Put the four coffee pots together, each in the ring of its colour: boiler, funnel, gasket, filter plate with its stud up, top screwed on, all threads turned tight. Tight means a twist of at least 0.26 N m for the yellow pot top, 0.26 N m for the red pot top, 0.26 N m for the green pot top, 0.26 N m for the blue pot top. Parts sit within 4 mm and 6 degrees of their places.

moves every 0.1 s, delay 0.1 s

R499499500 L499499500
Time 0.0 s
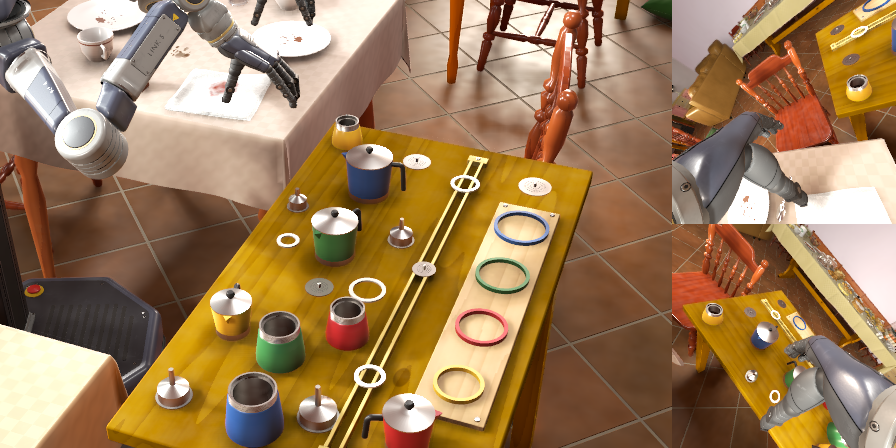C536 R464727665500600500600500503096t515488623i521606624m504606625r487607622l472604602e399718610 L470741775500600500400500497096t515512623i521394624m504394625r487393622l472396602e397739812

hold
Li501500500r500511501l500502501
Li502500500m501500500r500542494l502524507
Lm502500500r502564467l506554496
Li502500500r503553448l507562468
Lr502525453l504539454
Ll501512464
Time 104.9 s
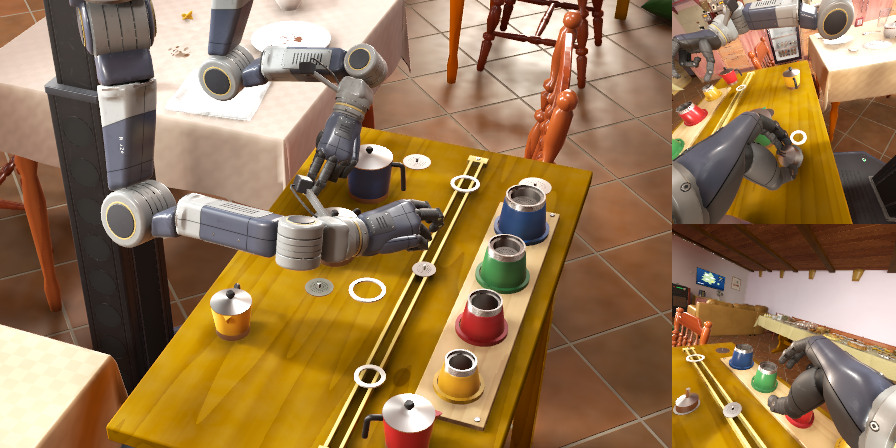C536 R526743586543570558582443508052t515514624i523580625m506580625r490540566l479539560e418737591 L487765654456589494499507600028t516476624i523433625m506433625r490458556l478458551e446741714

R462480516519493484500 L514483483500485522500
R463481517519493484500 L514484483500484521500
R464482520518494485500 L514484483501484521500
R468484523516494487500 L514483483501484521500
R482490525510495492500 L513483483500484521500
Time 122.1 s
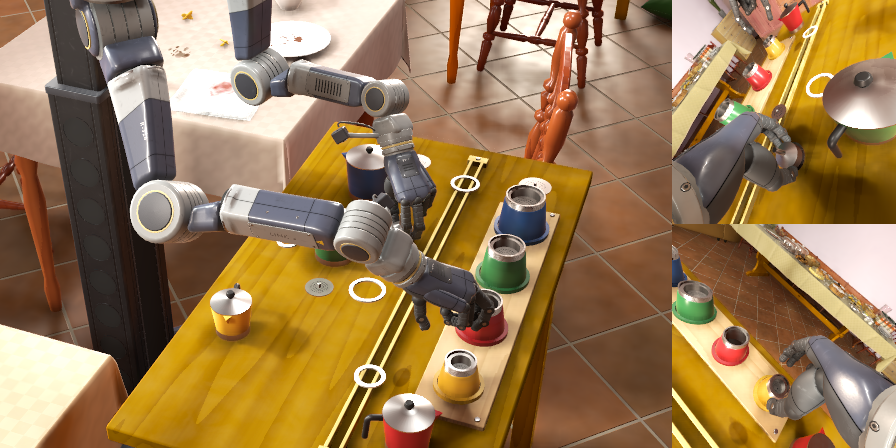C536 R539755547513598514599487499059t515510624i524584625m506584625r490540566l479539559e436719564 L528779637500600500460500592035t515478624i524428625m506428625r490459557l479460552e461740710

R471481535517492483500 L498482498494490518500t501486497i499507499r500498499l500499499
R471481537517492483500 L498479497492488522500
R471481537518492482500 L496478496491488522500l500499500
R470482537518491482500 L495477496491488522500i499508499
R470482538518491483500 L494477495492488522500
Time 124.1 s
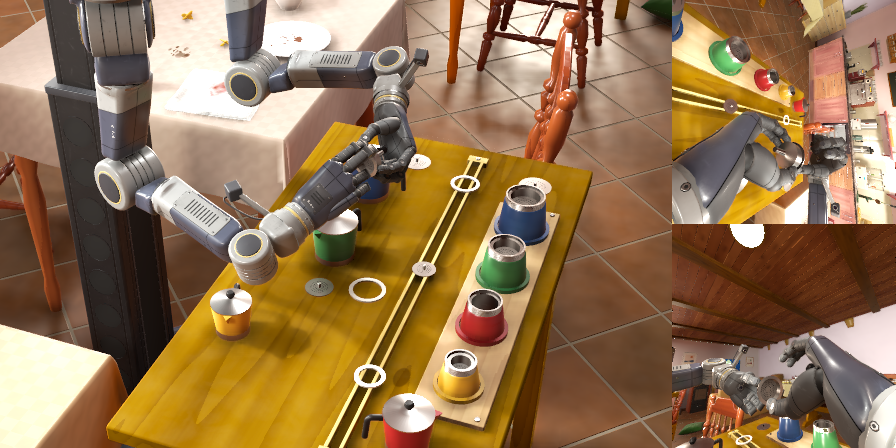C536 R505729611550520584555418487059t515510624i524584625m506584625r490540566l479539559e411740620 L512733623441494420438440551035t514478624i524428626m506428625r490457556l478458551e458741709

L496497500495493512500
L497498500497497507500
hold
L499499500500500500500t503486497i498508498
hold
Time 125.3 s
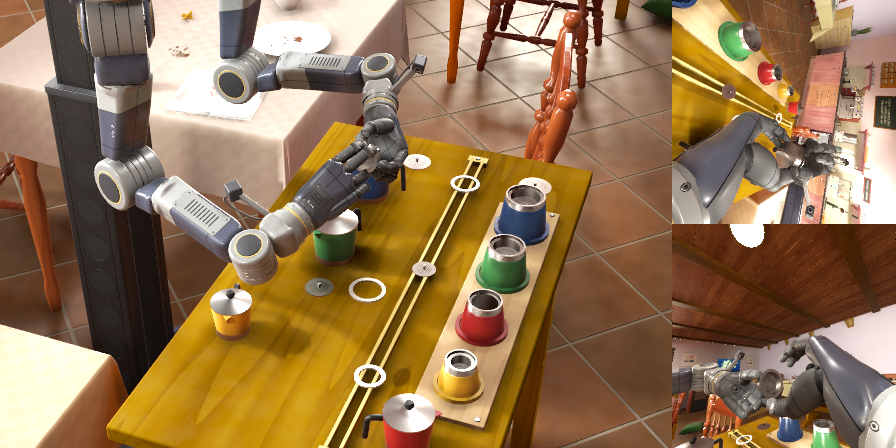C536 R505729611550520584555418487059t515510624i524584625m506584625r490540566l479539559e411740620 L512732622450480416444434549035t516478624i523428625m506428625r490457556l478458551e452741712

R508502514
R507502513
R506502512
R505502510
R502501506
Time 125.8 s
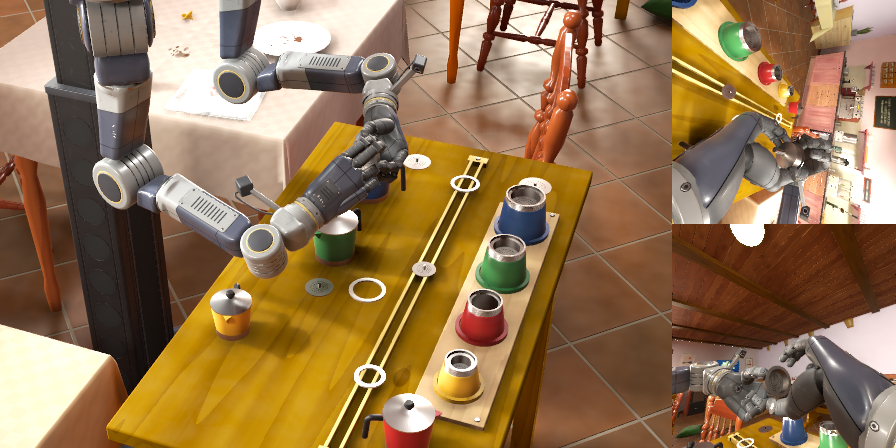C536 R509730617551519584554417486059t515510624i524584625m506584625r490540566l479539559e410740621 L512732622450480416443434549035t514478624i523428625m506428625r490457556l478458551e452741712

hold
hold
Rt500505500i500496500m500496500
Ri500495500m500495500
Rt500505500i500495500
Rt500504500i500495500m500495500
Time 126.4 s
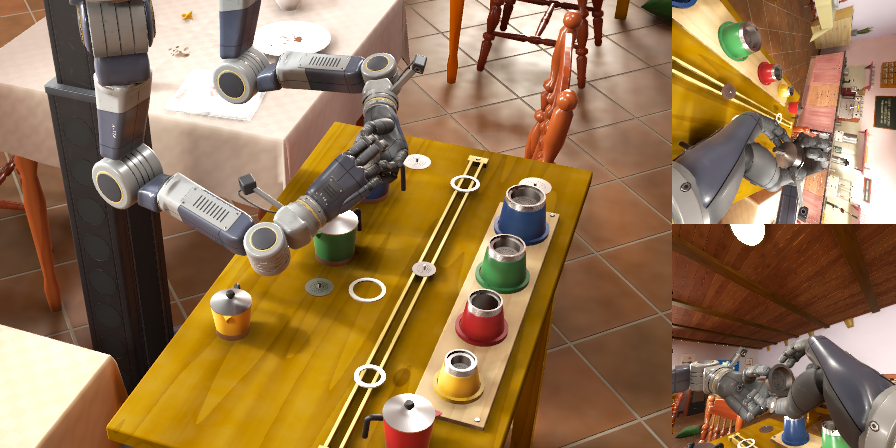C536 R510731618551519584554417486053t515513624i524581625m506581625r490540566l479539559e410740621 L512732622450480416443434549035t514478624i523428625m506428625r490457556l478458551e452741712

Rt500504500i500495500m500496500
Rt500504500i500495500m500496500
Rt500504500i500495500m500496500
Rt500499500i500495500m500496500
Ri500498500m500496500
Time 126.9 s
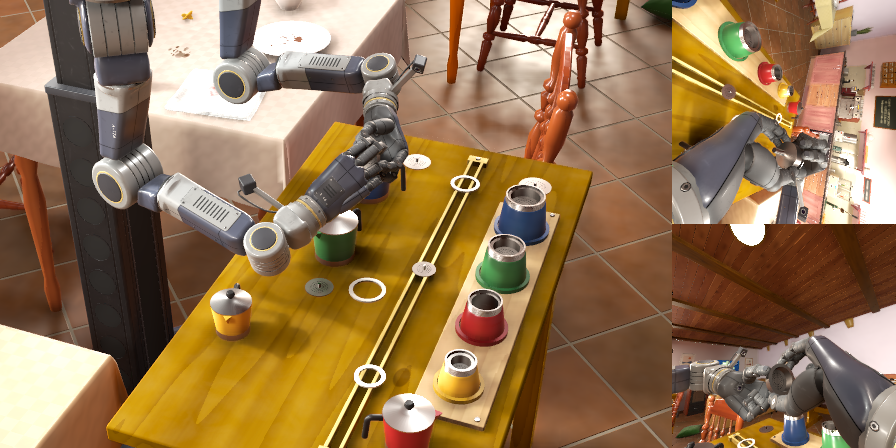C536 R510731618551519584554417486042t515517625i524574625m506575625r490540566l479539559e410740621 L512731622450480416443434549035t514478624i523428625m506428625r490457556l478458551e452741712

Ri500501500m500496501
Ri500501500m500496501
Rm500495500
Rt500505500i499497500m500499499
Rt500509499i499495499m500498498r500500497l500500498
hold
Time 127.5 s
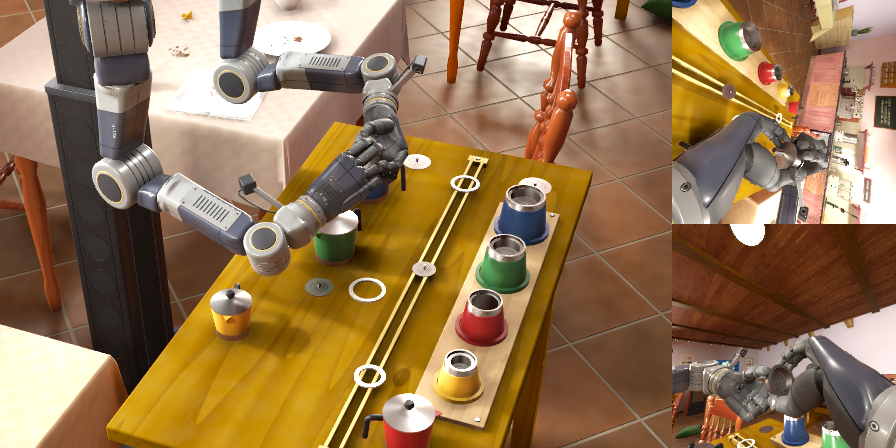C536 R510730618551519584554417486041t515515625i524573626m506570626r490540566l479539559e410740621 L512732622450480416444434549035t514478624i523428625m506428625r490457556l478458551e452741712

Rt501509499i500495499m500495499r500500497l501500497
Rt501509499i500495499r500500497
Rr500500497l501501498
Rl500500498
Rr500500497l500500498 Lt501489498i499506499m501504499
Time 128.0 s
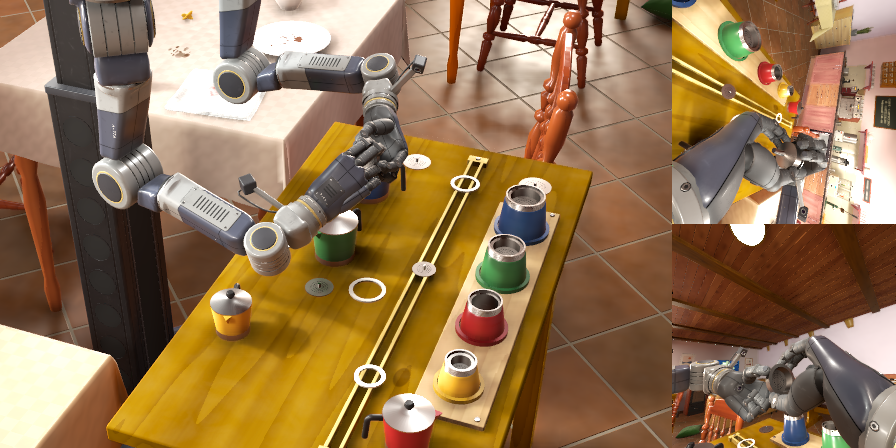C536 R510731618551519584554417486037t515518624i524571625m507570625r490540561l479540555e410740621 L512731622450480416444434549035t514478624i523428625m506428625r490457556l478458551e452741712

Lt500496500i500502500m500501500
Rr500501497l500501498 Lt500501500i500499500m500499500
Lt500502500i500498500m500498500
Lt500503500i500497500m500497500
Rr500501499l500501499 Lt500504500i500496500m500496500
Lt501504500i500496500r500501502l501502502
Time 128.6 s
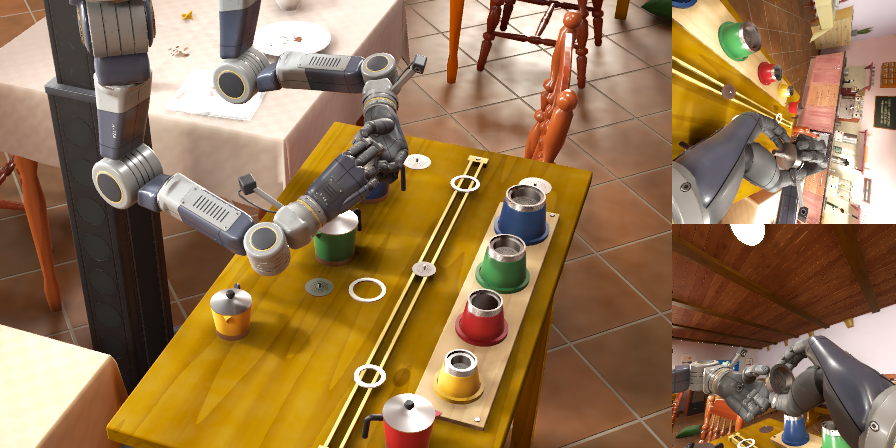C536 R510731618551519584554417486037t515518624i524571625m507569625r490541557l479540552e410740621 L512731622450480416443434549041t514481625i523426626m506425625r490457556l478458551e452741712

Lr500502506l501503503
Rr499501499l500501499 Lm500499500r500500505l501502506
Lr500501503l500501505
Lr500500502
Lr500500502l500500502
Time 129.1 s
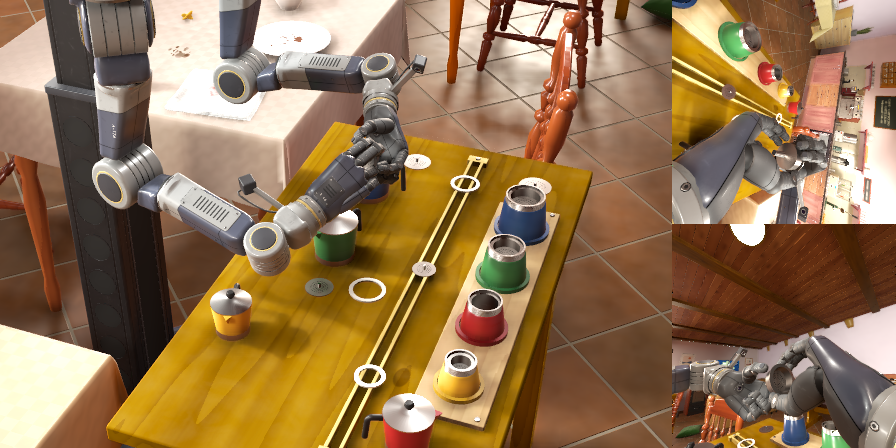C536 R510730618551519584554417486037t515518624i524571625m507569625r490542556l478542551e410740621 L512731622450480416443434549047t515484624i523422626m506422625r490459562l479461557e452741712

Lr500500502l500500502
Lr500500502
Lr500500502
Lr500500502
hold
L499499500r500501501
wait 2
R496498495 L500500502
R493497489 L501500504
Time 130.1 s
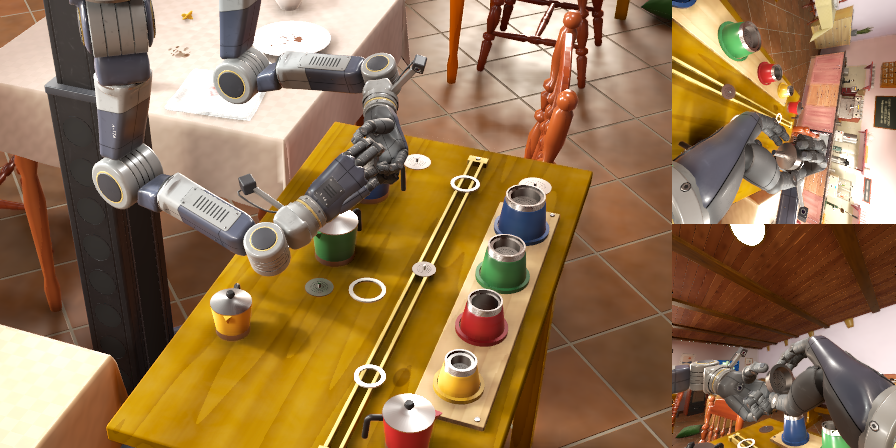C536 R510730618551519584554417486037t515518624i524571625m507569625r490542556l478542551e410740621 L512731622450480416443434549047t515485624i523422626m506422625r490460566l478461559e452741712

R493497481499501501500 L503501506
R497499476497501502500 L504501508
R509503473491502508500 L505502510
R521507473484504514500 L506502511501500499500
R528510475481506517500e506499460 L506501514504500497500
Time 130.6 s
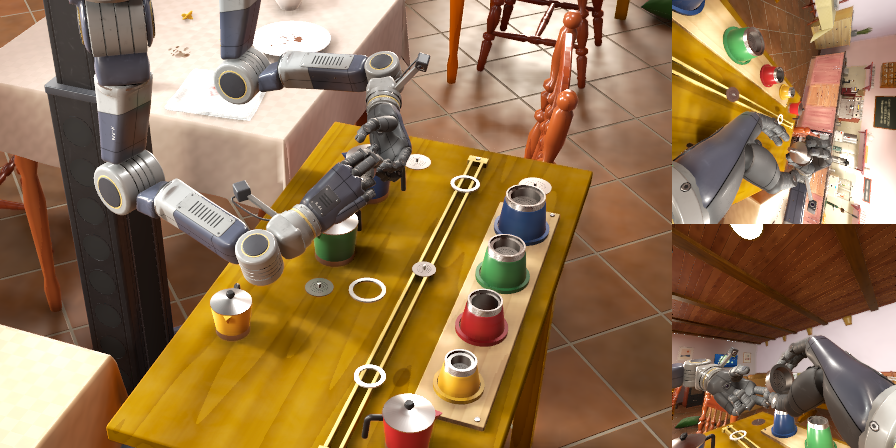C536 R509731608551527582559420490037t515518624i524571625m507569625r490542556l478542551e412741615 L514732626450480416443434549047t515485624i523422626m506422625r490460566l478461559e452741711

R531511477480506517500t502510498i499495499m499495498r500501500 L505500516508500495500
R532512478480506517500t502512498i499494499m499494498 L505498518514501491500
R534512480480506517500 L504496520519501487500
R534513481480507517500i499493499 L503495521522501486500
R534513481480507517500 L503495521522501486500
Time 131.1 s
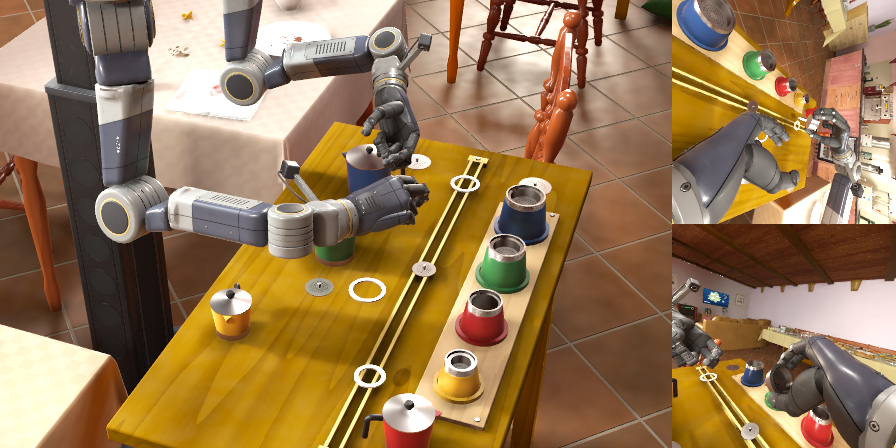C536 R526739594542569559581443508036t516519624i524571625m506569625r490543556l478542551e417738592 L517733634448504414435433536047t515485624i523422626m506422625r490460566l478461559e455741710

R535513481480506517500t500512498 L502495521522501486500
R536514481480506517500 L501495521522501486500
R535515482480506517500 L501494521522501486500
R534516482480507517500 L500495520522501486500
R533518483480507517500 L499495519522501486500
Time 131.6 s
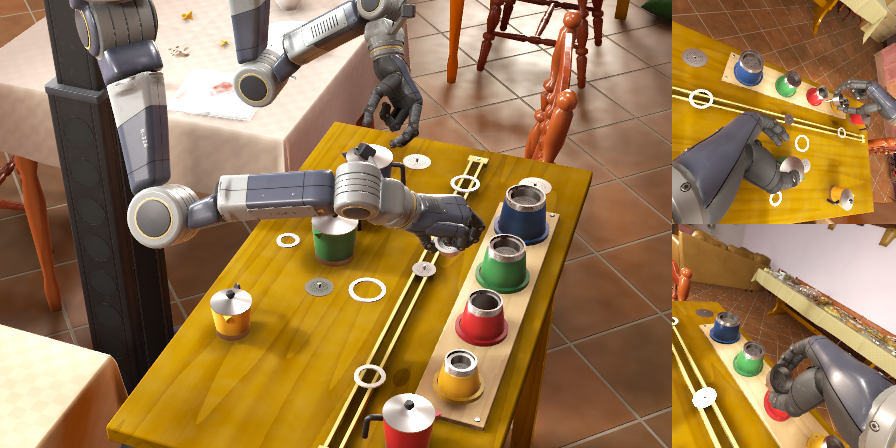C536 R545748581520595525596476514036t516519624i523570625m506569625r490543556l478542551e435725571 L519732646455551427418443510047t515485624i523422626m506422625r490460566l478461559e462740708

R530520485482506515500 L499496517522502486500
R520521490488503509500e532478501 L499496515522502486500
R510521494e515491503 L499496513522501486500
R503518497 L498497510522501485500
R499512500t499509499i500495499m501496499 L498497508522501486500
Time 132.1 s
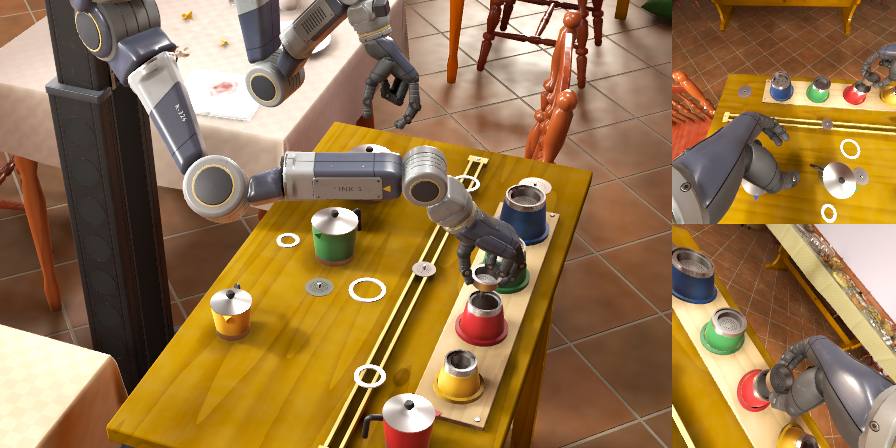C536 R558758573500600500600500509036t515519624i523570625m506569625r490543556l478542551e454712569 L520732656473586457406466493047t515485624i523422626m506422625r490460566l478461559e468739706

R498506501500500500500t499508499m501497499 L498498506519500488500e499500488
R499502501 L499499504515500490500e491501484
L498500503513501491500e490501488
Ri499496499 L499499503513501492500
L499499503512500493500
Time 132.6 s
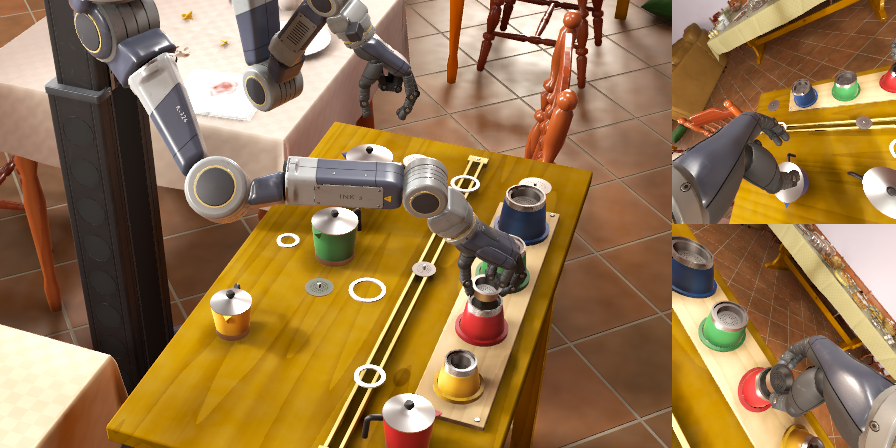C536 R558762573500600500600500509036t514519624i524570625m507570625r490543556l478542551e454713569 L520731660493599488401491487047t515485624i523422626m506422625r490460566l478461559e467739700

L499499502508500495500
hold
hold
hold
hold
hold
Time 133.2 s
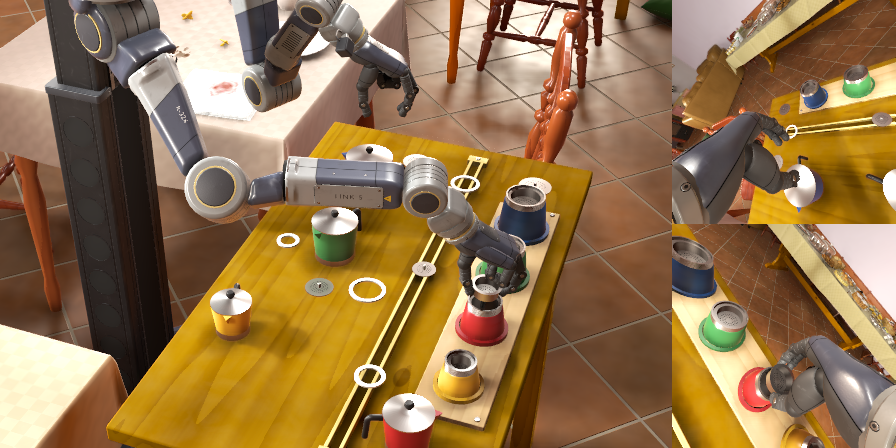C536 R558762573500600500600500509037t514519624i524571625m507570625r490543556l478542551e454713569 L520731661500600500401500487047t515485624i523422626m506422625r490460566l478461559e467739700

Rt502508499m499496499
hold
hold
R498502501497500501500
R497504502495500503500
R497506502495500503500
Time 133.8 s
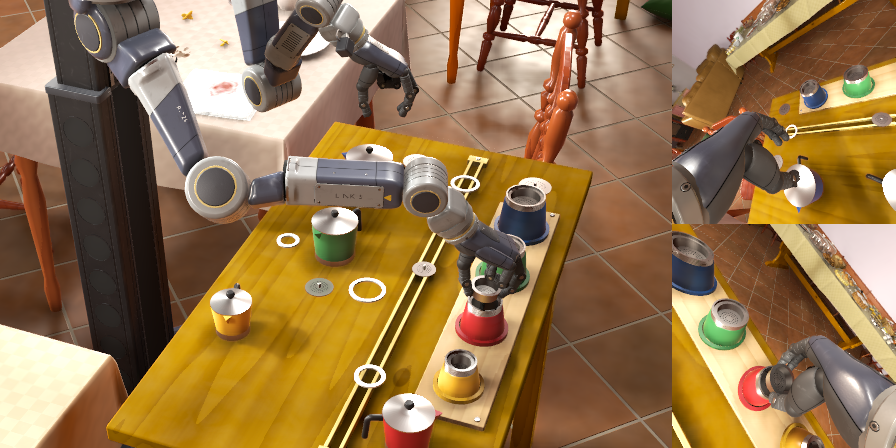C536 R557763573499600497600501509037t515519624i523571625m506569625r490543556l478542551e454713570 L520731661500600500401500487047t515485624i523422626m506422625r490460566l478461559e467739700

R498506501t500506499i500496499m500497499
Rt500502500i500499500m500499500
Rt500499500i500501500m500501500
Rt500498500i500502500m500502500
Rt500497500i500503500m500504500
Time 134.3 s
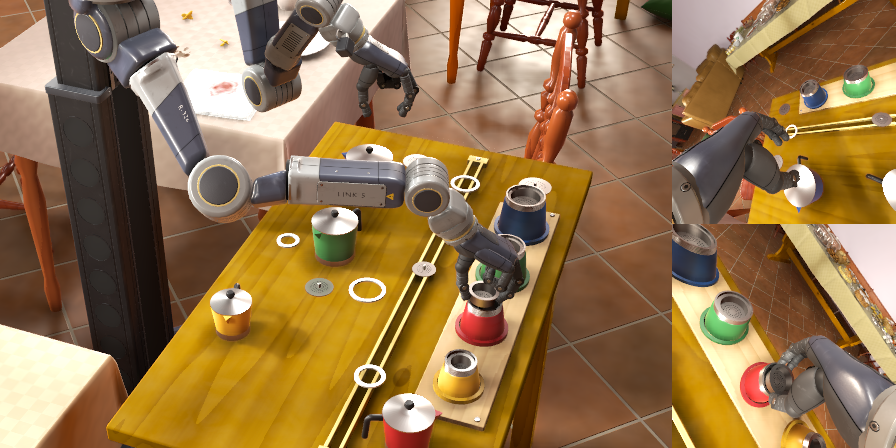C536 R557765573497600494600504509039t515517624i524572625m506570626r490543556l478542551e455713570 L520731661500600500401500487047t515485624i523422626m506422625r490460566l478461559e467739700

Rt500496500i500504500m500505500
Rt500489500i500513500m500514500r500498503l501498502
Rt500491500r500497504l500499503
Rt500495500r500498506l501498506
Rl500499503
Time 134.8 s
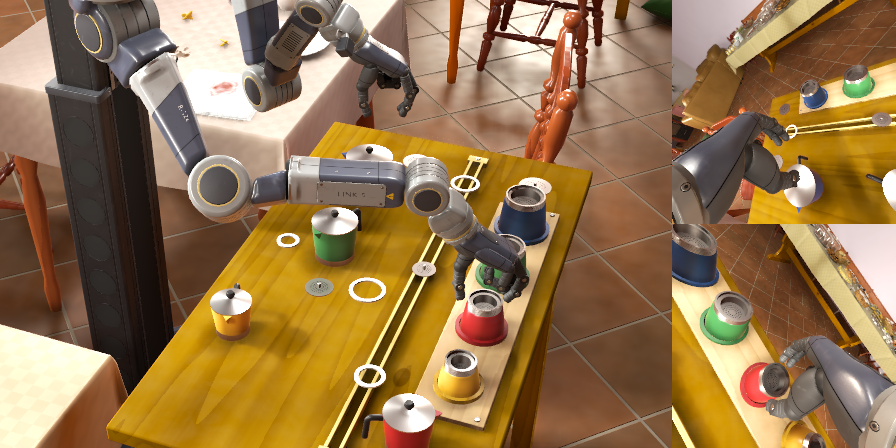C536 R557765573497600494600504509062t515507624i524584625m506584626r490540559l478541553e455713570 L520731661500600500401500487047t515485624i523422626m506422625r490460566l478461559e467739700

Rr500500503
Rr500500502l500500502
R499498501r500500502
R499491501501500499500r500500502
R499482500503500498500r500500502l500500502
R499480500504500498500
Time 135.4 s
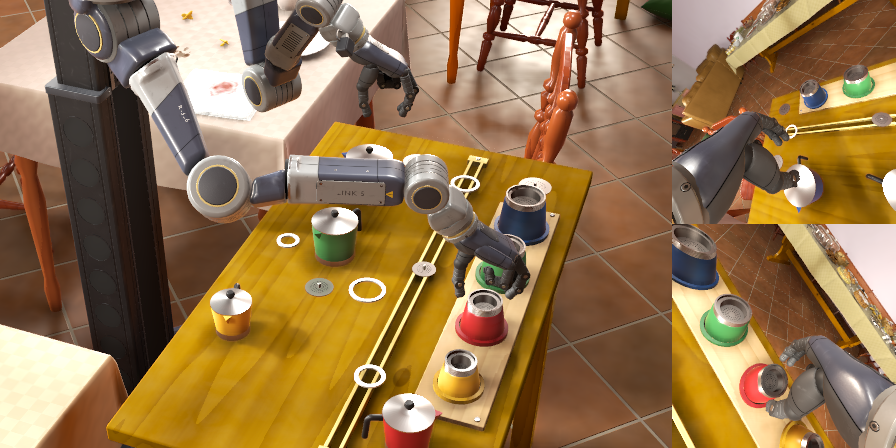C536 R557762573498600496600503509063t515507624i524586625m506585625r490540565l478540558e455713570 L520731661500600500401500487047t515485624i523422626m506422625r490460566l478461559e467739700

R499483500504500498500l501500501
R499490500l501499501
hold
hold
hold
Lt500501500i500498500
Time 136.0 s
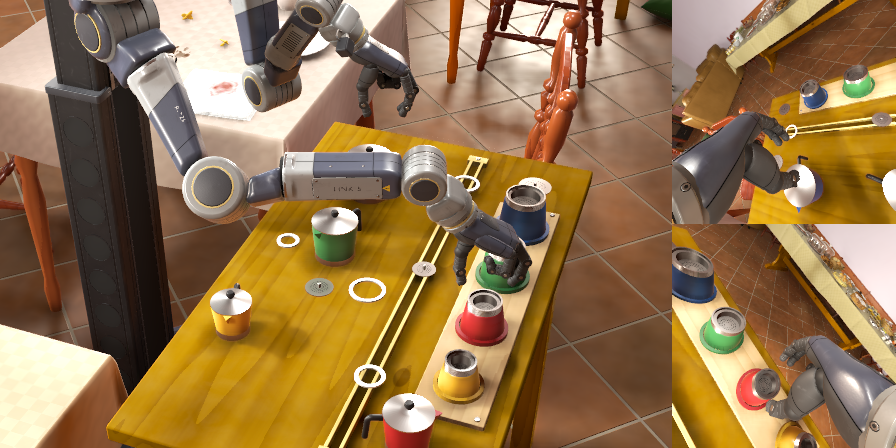C536 R557757573500600500600500509063t515507624i524586625m506586625r490540566l479539560e454712568 L520731661500600500401500487048t515485624i523422626m506422625r490460566l478461559e467739700

Lt500506501i499491501m499509497
Lt500516501i496482501m499526480
Lt500523499i494478499m500533460
Lt501521498i494481497m500522460
Li495489497m501509473
Lm501501487
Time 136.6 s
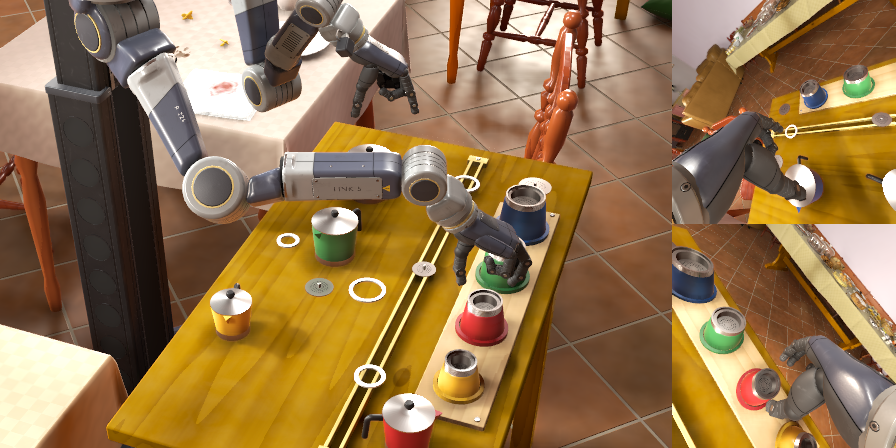C536 R557757573500600500600500509063t515507624i524586625m506586625r490540566l479539560e454712568 L520731661500600500401500487068t515509624i517396625m505455584r490460566l478461559e467739700

Lm501501493
Lt500501500
L499500499
L499502497
L498504494
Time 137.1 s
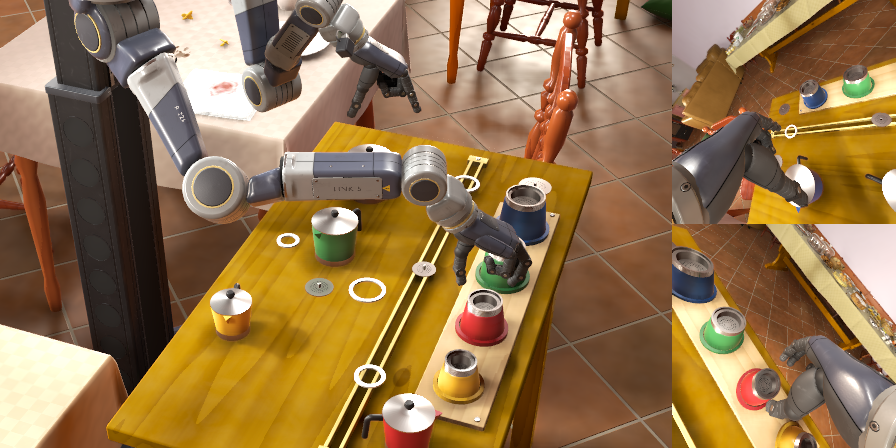C536 R557757573500600500600500509063t515507624i524586625m506586625r490540566l479539560e454712568 L520731660500600500401500487072t515512623i515394624m507456575r490460566l478461559e467739700

L498505492
L498506489
L498507487
L497509484
L497510482
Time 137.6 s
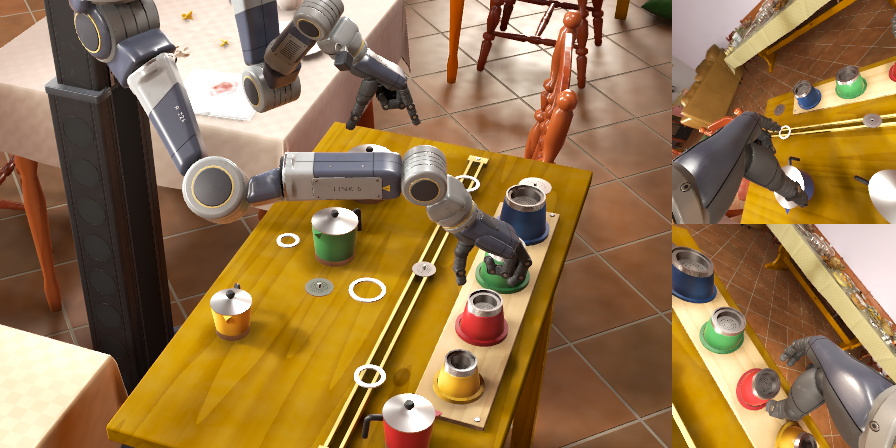C536 R557757573500600500600500509063t515507624i524586625m506586625r490540566l479539560e454712568 L519735654500600500401500487072t515512623i515394624m507457575r490460566l478461559e467739699

L497511480500501500500t499490502i500508502
L497512479500504500500t499487502i500512502
L496512479499511500500t500486501i500511501
L496512479499519500500i500512495
L496513479500525499500i500511490
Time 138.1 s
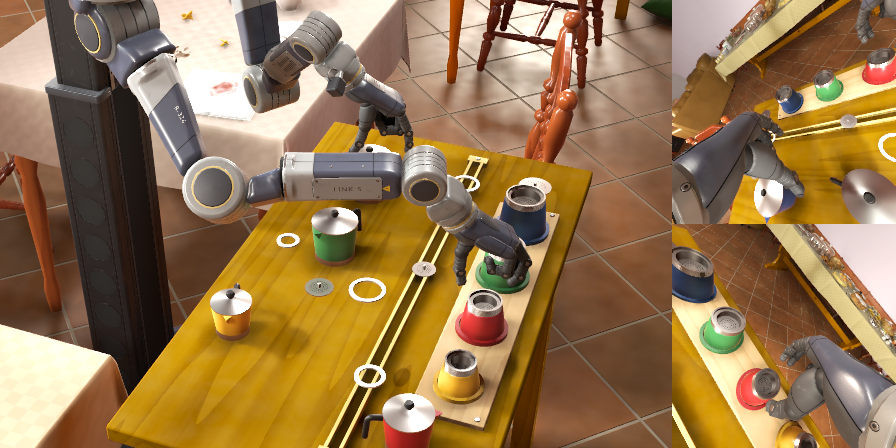C536 R557757573500600500600500509063t515507624i524586625m506586625r490540566l479539560e454712568 L518741643500600500400500499053t515500625i515407625m507457575r490460566l478461559e466739698

L497512479500527499500i501513483
L497512479499527500500i501511486
L497512479499527500500t500496494i501510492
L497512479499527500500t500490486i501510498
L497513479500527500500t500488483i501512500
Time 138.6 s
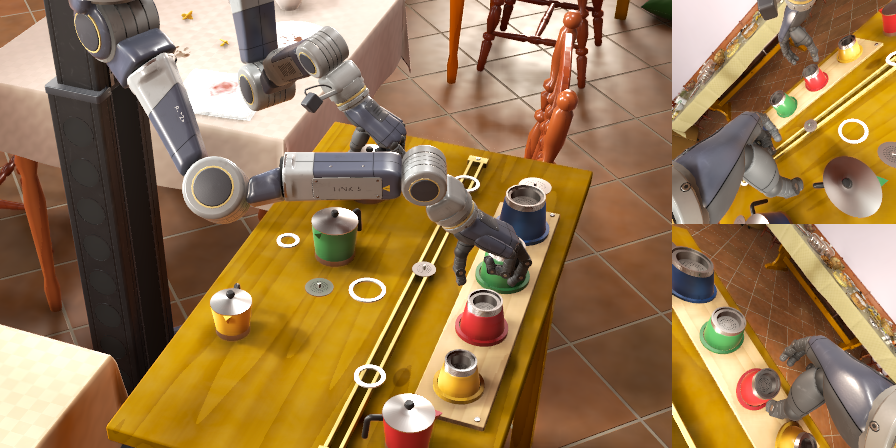C536 R557757573500600500600500509063t515507624i524586625m506586625r490540566l479539560e454712568 L516748630500600500412500547038t516494622i516426608m507457575r490460566l478461559e464740702

L497513479500526500500t500490486i501507500
L496513479499526500500t501491493i501505500
L497513479499527500500t501490498i500503500
L497514480499527499500t501489500
L497515482499526499500t501491500
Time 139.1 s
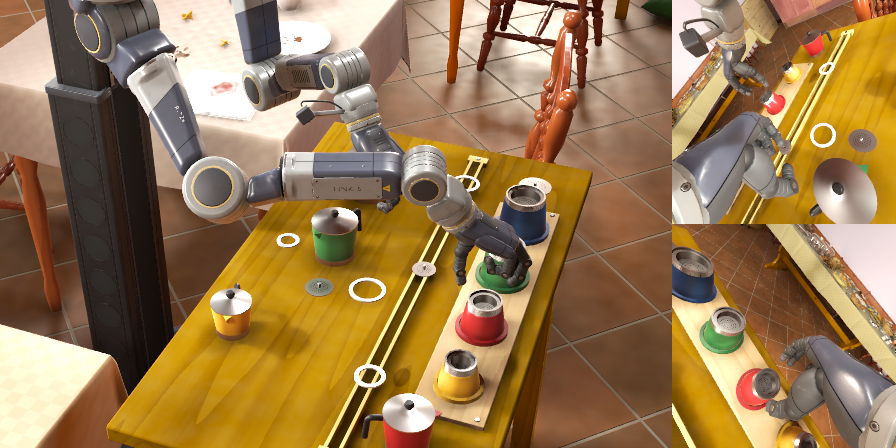C536 R557757573500600500600500509063t515507624i524586625m506586625r490540566l479539560e454712568 L515756618500600500446500584015t517477606i518436608m507457575r490460566l478461559e467739701

L497517482500527500500t500502499i500502499m500500499
L498518484500527500500t500501499i501504498m500500498r500500498l501500499
L498520486499527500500t500499500i500501500m499500500r499500500l501500500
L498522489499527500500t501497501i500499501
L498523492500526500500t501496500m500500501r500500501l500500501
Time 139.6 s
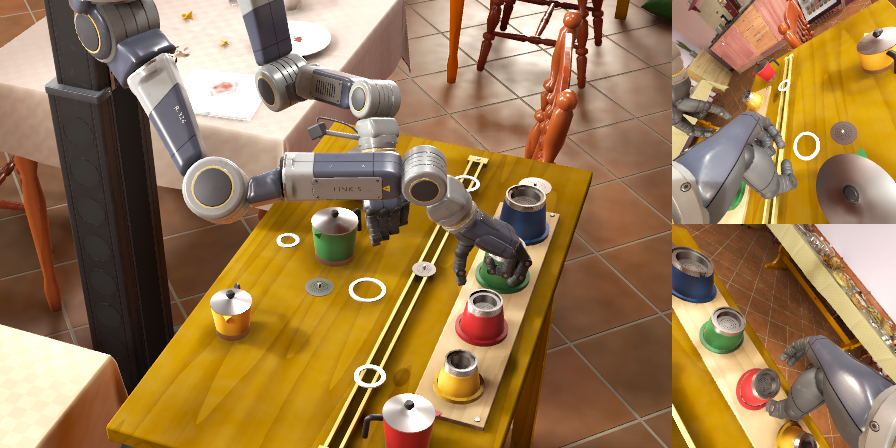C536 R557757573500600500600500509063t515507624i524586625m506586625r490540566l479539560e454712568 L514767609500600500494500600009t517472606i518439607m506457574r490460565l479461559e473737697

L499522496500521500500t500498499i500501499
L499521499500512499500t500498500i500499500
L499519501
L499517501499501500500
L499514501
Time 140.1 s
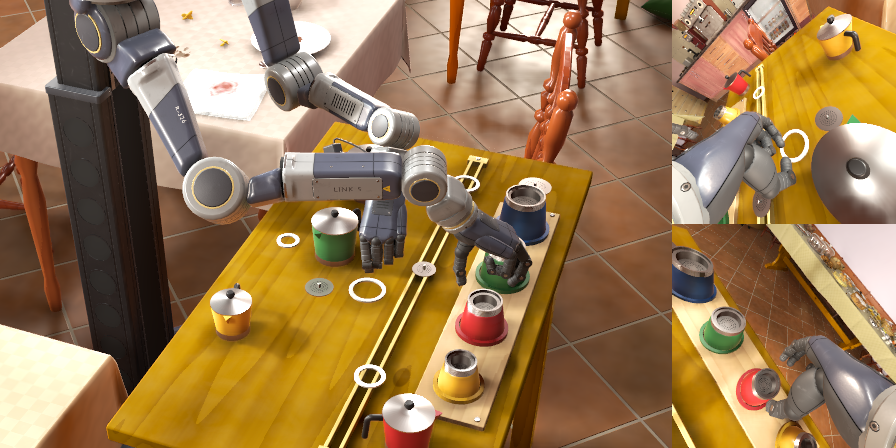C536 R557757573500600500600500509063t515507624i524586625m506586625r490540566l479539560e454712568 L514778607501600500519500598007t518469607i518437608m506457574r490460566l479461560e478735695

L499511501
L499509501
L500506501
hold
L499500501
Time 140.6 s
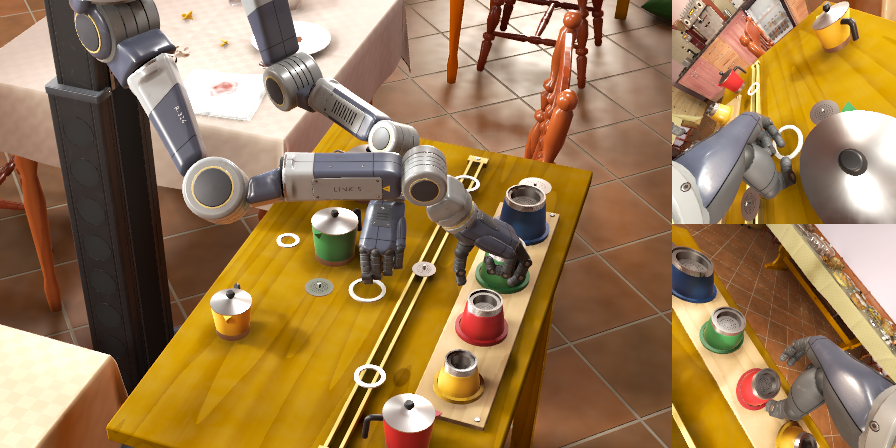C536 R557757573500600500600500509063t515507624i524586625m506586625r490540566l479539560e454712568 L514784607500600500519500598007t518469607i518437608m506457574r490460566l479461560e477735695

hold
hold
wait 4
L499505501
L499510502501500500500
L498511502
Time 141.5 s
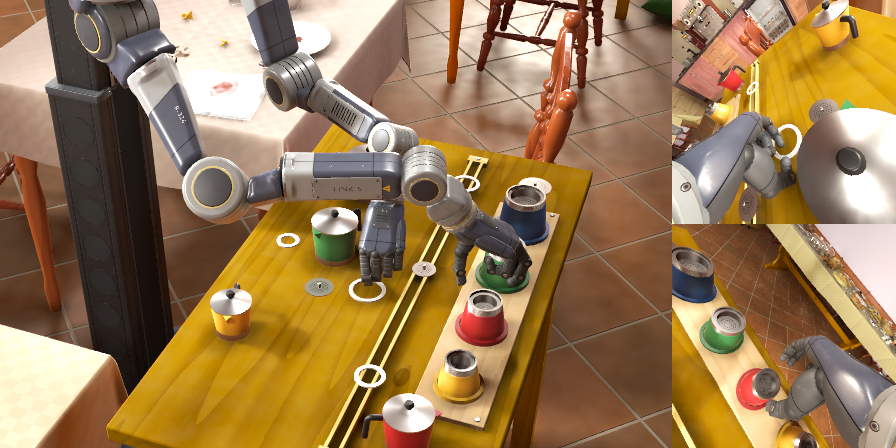C536 R557757573500600500600500509063t515507624i524586625m506586625r490540566l479539560e454712568 L513785607500600500519500598007t518469607i518437608m506457574r490460566l479461560e477735695

L499508501
hold
hold
Lt500496500i500504501
hold
Lt500496500i500505501
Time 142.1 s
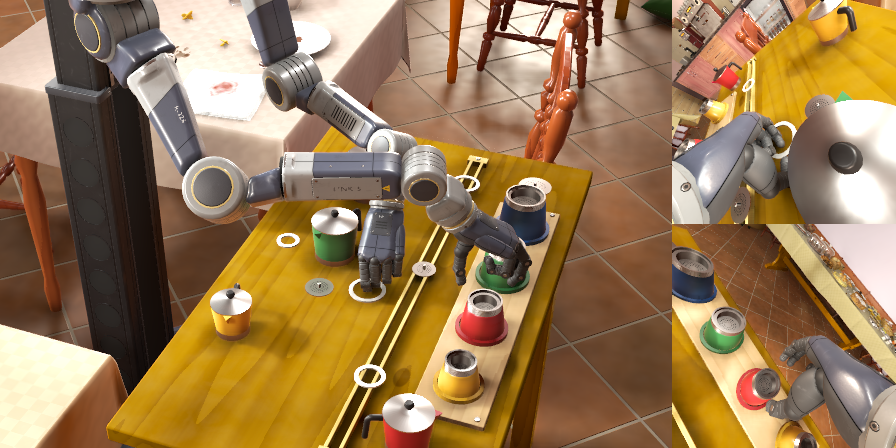C536 R557757573500600500600500509063t515507624i524586625m506586625r490540566l479539560e454712568 L513788607500600500519500598006t518468607i518438608m506457574r490460566l479461560e477735695

Li500505500
Lt500498500i501505500
Li501505500
Lt500498500i501505500
Lt500497500i500504500
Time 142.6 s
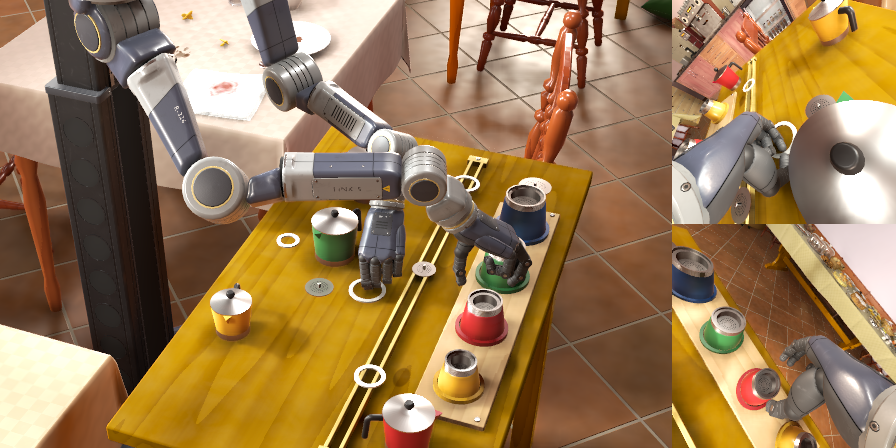C536 R557757573500600500600500509063t515507624i524586625m506586625r490540566l479539560e454712568 L513788607500600500519500598000t518463607i519445608m506457574r490460566l479461560e477735695

Lt500500499i500501499
L499502502t500497497i500503498m500500498r500500498l500500498
Lt501497497i501503497m500500497r500500497l501500497
Lt501495497i501504498m500500497
Lt501495498m500500497r500500497l501499497
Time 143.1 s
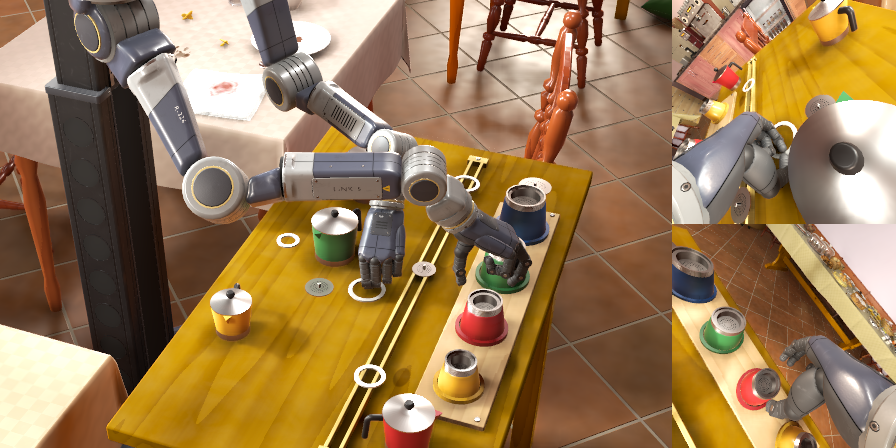C536 R557757573500600500600500509063t515507624i524586625m506586625r490540566l479539560e454712568 L513788607500600500519500598000t517464606i519447607m507457573r490460564l479461558e477735695

Lm500500497r500500497
Lm500500497l500500498
Lm500500497r500500497l500500498
Rt500498501i499503501m500495498
Rt500492501i496510501m499481490 Lm500500497r500499497l500499498
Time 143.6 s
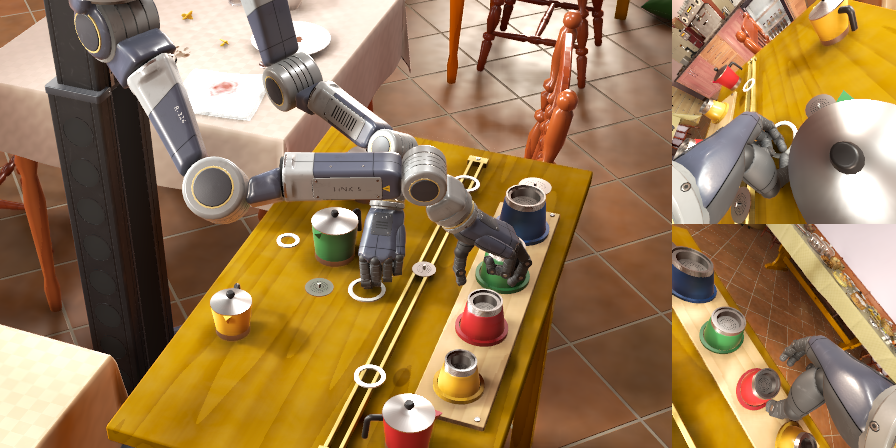C536 R557757573500600500600500509063t515507624i524586625m506586625r490540566l479539560e454712568 L513788607500600500519500598000t518464606i519446607m507457568r490460560l479460554e477735695

Rt500486500i494515500m499463470
Rt500484498i493516498m500465456
Rt500488498m501479461 Lm500499498r499499499l500499499
Rm501494479
Rm501499492
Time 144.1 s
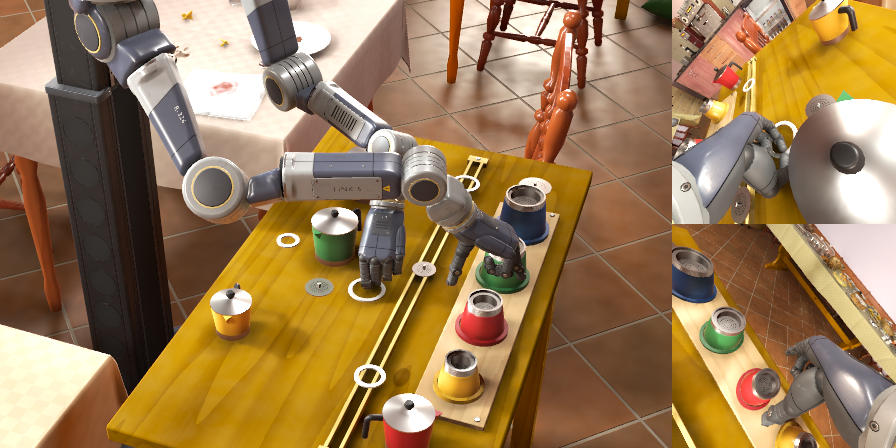C536 R557757573500600500600500509069t515490624i516604624m505545582r490540566l479539560e454712568 L513788607500600500519500598000t518464606i519446607m507456565r490459558l478459552e477735695

Lr500498499
R498500501500501500500t500503501i499496501 L499499502
R496501499500505500500t500512501i499488501 L502491504
R492502497500511500500t500516501i499488501 L508481506500499500500
R487503495500519500500t500513499i500491499 L524475515500495500500
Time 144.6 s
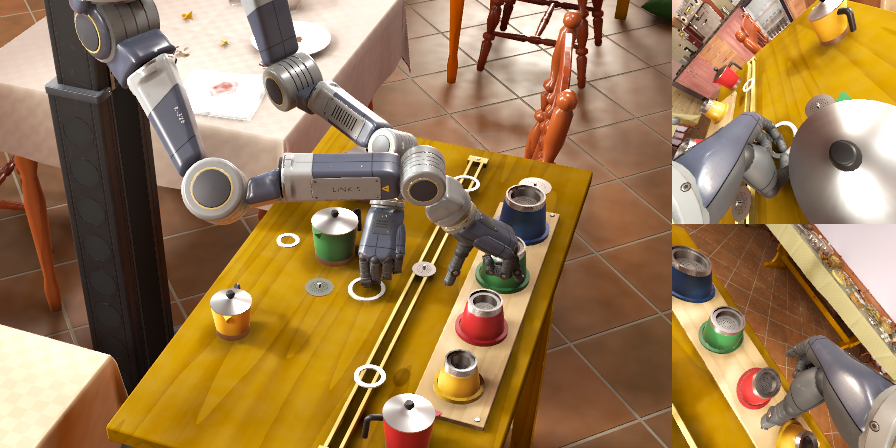C536 R556757572500600500600500506065t515492624i515599626m506544575r490540566l479539560e453713568 L514787608500600501519499598000t518463606i519447608m507455564r490457557l478459552e477735695

R484505494500524500500t500509494i500492490e487511503 L539475525500491500500
R481506492500527500500t501510488i501490485e485512504 L548477531500489500500
R477507489499527500500t501510484i501489484 L552479532500488500500
R474509487500527500500t501510487i501490490 L553479533500487500500
R472509487500527500500t501512493i501490496 L552479533500487500500
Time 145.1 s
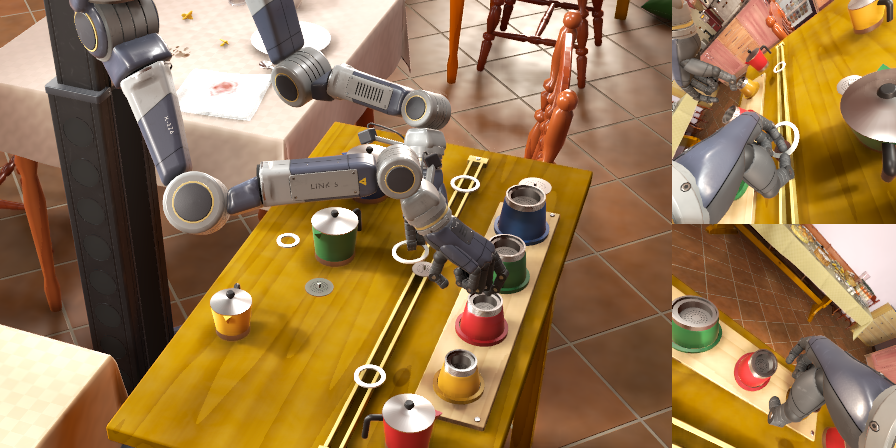C536 R547760568500600500593500463034t516513614i516580612m506544575r490540566l479539560e445720571 L535774620500600500503500600000t518463606i519446608m507455564r490457557l478459552e483734697

R471509486500527500500t500510497i501491499 L552479533500487500500
R472510486500527500500t501511499i501489500 L553479532500487500500
R472510486500527501500i501495500 L552480533500488500500
R471510486500527501500t501505500i501495500e493507508 L552481533501488499500
R471510486499527501500t500504500e494506506 L549487531501487499500
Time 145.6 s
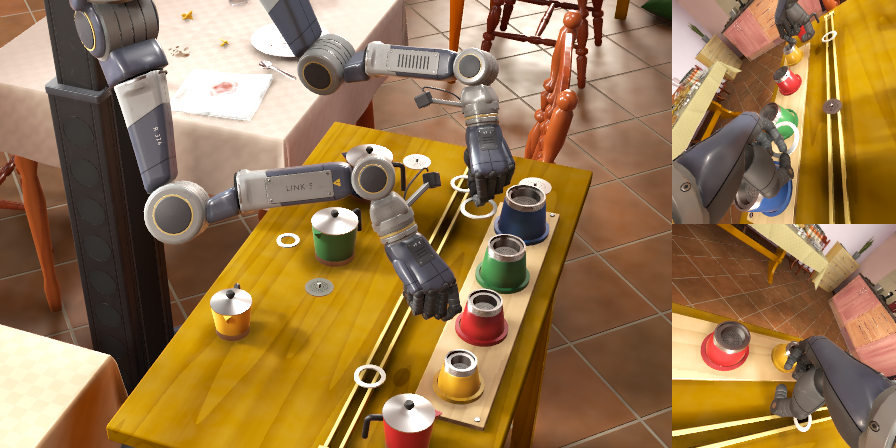C536 R532766560501600501563500423012t517528606i517565608m506544574r490540566l479539560e437728577 L564763638499600500479500598000t518463606i519446608m507455564r490457557l478459552e495727698

R472511486499526500500t499495500i500496499m500500499l500500499e496505507 L543494527500487499500
R472512487500526500500t500498500i500499500m499500500l500501500 L525505516500490500500
R473512487500527501500i500499500 L509513506500493499500
R476513489500527501500t501504499i501497499m500500499r500500499l500500499 L499512501
R481512491500527500500t500502500i500499500m501500500r500500501l500499500
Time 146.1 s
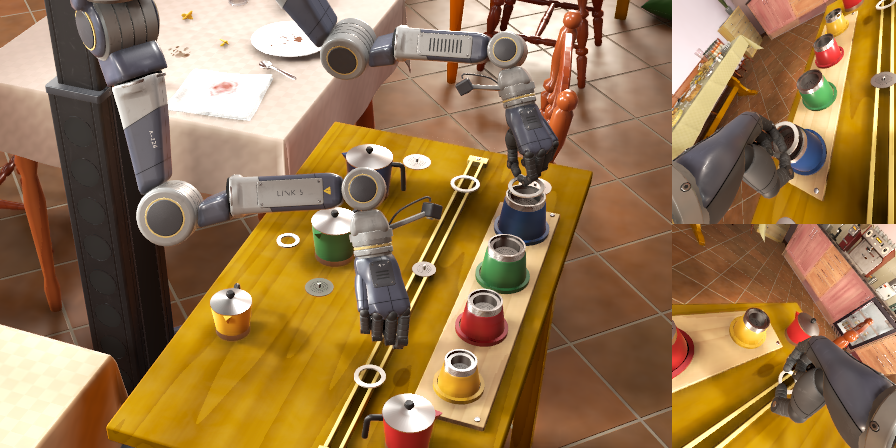C536 R517772552500600500518500402010t517528606i518562608m506544574r490540566l479539560e433731582 L582763649499600500460499592000t518463606i519446608m507455564r490457557l478459552e503721700

R488513494500527500500t500502499i500498499m500500499r500500499l500500499
R494513498500525500500t500501500i499502500m500500501r500500501l500500501 L499499500500500500500
R498510500500521500500
R499507500500515500500i500502501
R499503500500508500500
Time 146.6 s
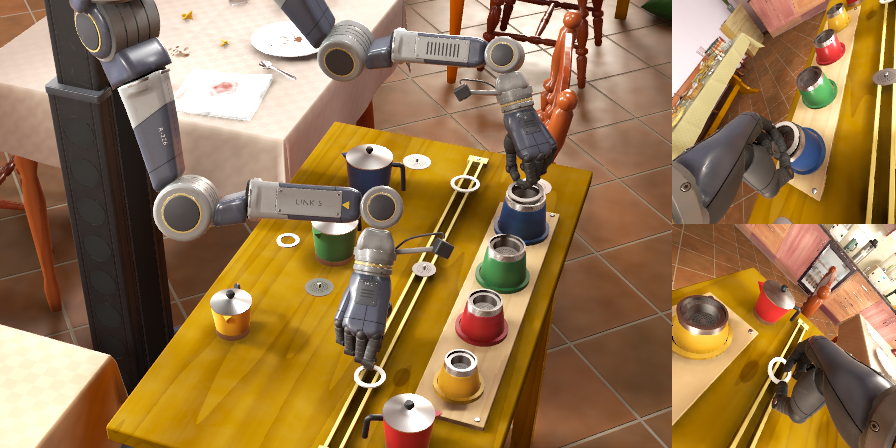C536 R512779549501600500471500404007t517531606i518562607m506544574r490540566l478539560e440730583 L582764649500600500460500591000t518463606i519446608m507455564r490457557l478459552e502721700

R499500501
hold
hold
hold
hold
hold
